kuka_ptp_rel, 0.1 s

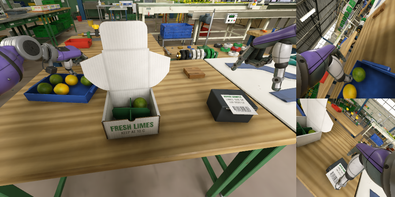R joints 132 82 -67 112 92 -81 16, 489 -341 194, 0 0 -100, 97 26 0, 72, tips 15 -12 123, 15 106 124, 6 43 75, -10 41 66. L joints 117 37 -69 58 85 -38 -32, 795 213 110, 49 1 -87, -67 64 -37, 35, tips 15 -12 124, 15 -81 125, 6 -44 74, -10 -40 66. Torso joints 269. Base. Head -8 38. Camera 212 -12 363, 78 -11 -62, -14 -99 0

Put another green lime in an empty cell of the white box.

R: PTP_REL {A1 -0.13, A2 0.03, A3 -0.09, A4 -0.03, A5 -0.04, A6 0.16, A7 -0.06}
R: GRIP(71.5)
L: PTP_REL {A1 0.37, A2 0.00, A3 -1.58, A4 -0.55, A5 1.44, A6 0.97, A7 -0.57}
L: GRIP(34.7)
